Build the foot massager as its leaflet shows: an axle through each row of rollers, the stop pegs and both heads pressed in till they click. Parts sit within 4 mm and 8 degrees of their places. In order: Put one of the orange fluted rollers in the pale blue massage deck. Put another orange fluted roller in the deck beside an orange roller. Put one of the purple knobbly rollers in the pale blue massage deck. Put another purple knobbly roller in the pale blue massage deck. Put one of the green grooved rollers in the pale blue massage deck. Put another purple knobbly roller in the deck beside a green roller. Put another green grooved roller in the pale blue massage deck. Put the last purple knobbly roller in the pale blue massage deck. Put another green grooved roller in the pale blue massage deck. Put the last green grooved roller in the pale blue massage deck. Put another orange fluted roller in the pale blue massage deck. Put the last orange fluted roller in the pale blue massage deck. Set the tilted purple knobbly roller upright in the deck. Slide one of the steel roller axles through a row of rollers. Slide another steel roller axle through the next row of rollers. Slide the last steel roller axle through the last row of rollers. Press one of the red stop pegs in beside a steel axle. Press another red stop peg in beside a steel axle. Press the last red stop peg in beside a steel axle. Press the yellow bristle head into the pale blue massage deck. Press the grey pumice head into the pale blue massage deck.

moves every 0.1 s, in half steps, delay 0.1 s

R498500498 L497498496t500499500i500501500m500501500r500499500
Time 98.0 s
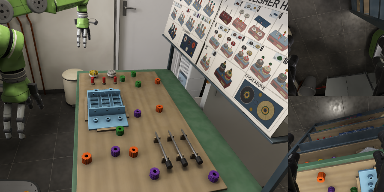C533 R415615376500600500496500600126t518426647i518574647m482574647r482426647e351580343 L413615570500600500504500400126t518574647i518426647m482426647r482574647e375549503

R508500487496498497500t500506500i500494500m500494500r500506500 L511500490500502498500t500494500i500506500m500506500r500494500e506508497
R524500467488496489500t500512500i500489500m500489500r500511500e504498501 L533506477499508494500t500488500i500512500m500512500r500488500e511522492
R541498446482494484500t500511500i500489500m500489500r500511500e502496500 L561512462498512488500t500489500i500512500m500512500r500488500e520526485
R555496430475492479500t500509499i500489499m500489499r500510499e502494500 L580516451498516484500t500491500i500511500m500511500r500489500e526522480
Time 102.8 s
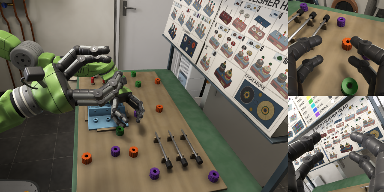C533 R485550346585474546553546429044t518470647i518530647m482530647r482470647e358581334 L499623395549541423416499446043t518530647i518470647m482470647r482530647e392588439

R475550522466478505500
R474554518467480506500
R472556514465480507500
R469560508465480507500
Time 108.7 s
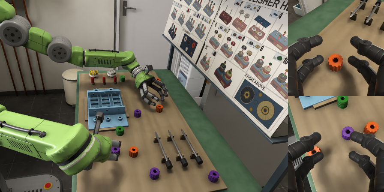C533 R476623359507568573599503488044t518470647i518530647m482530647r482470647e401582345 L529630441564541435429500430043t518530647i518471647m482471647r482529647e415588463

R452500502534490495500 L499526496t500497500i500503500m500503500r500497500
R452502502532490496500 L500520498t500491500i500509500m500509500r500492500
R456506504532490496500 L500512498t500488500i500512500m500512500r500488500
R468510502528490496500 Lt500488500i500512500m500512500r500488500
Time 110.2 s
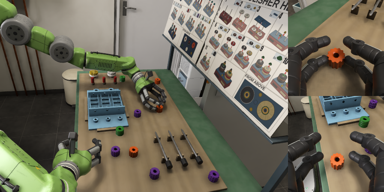C533 R464625360501541591600500499044t518470647i518530647m482530647r482470647e400581343 L529635440564541435429500430019t518518646i518484645m482479647r482522646e417588463

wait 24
L498484500507502505500
L496470501513506510500t500498499i500502499m500507497r500493498
L490462501520508513500i500503499m500508497r500492498
L476468505525510519500t500498499
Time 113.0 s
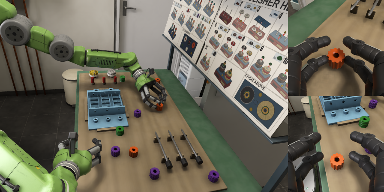C533 R464625360501541591600500499044t518470647i518530647m482530647r482470647e400581343 L528631441559549436426501432016t518517645i518485644m482480646r482522646e417585462

L465474511527510521500
L455484514527510521500
L450492515527510521500
L448494515529510522500
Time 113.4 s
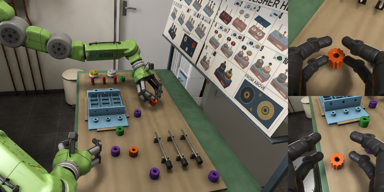C533 R464625360501541591600500499044t518470647i518530647m482530647r482470647e400581343 L521628443549566443423503437014t518516645i518486644m482480646r482521646e416583461

L447494513529510522500
L447494513527510521500
L449498513527510521500
L451502513527512523500
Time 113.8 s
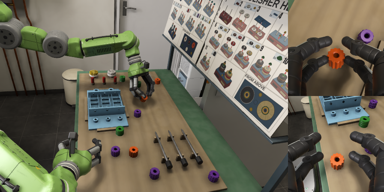C533 R464625360501541591600500499044t518470647i518530647m482530647r482470647e400581343 L509628447533584457418503443014t518516645i518486644m482480646r482521646e413581459

L461510509527512523500
L471520508527510523500
L484528504523508519500
L494528501518506514500
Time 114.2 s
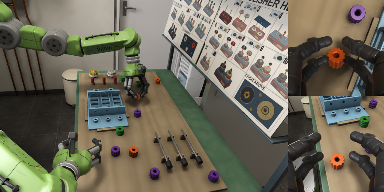C533 R464625360501541591600500499044t518470647i518530647m482530647r482470647e400581343 L503632449518594471414501449014t518516645i518486644m482480646r482521646e416577456

L496520499511504509500
L496510499
L498504498496500497500
L499502496489500493500
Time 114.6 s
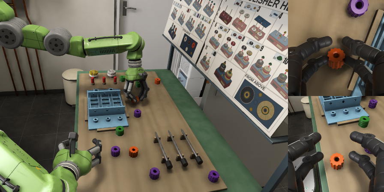C533 R464625360501541591600500499044t518470647i518530647m482530647r482470647e400581343 L503635448514596475413500451014t518516645i518486644m482480646r482521646e418577455

L501502496485500492500
L503502494485500492500
L501504494485500492500
L501506494485500492500
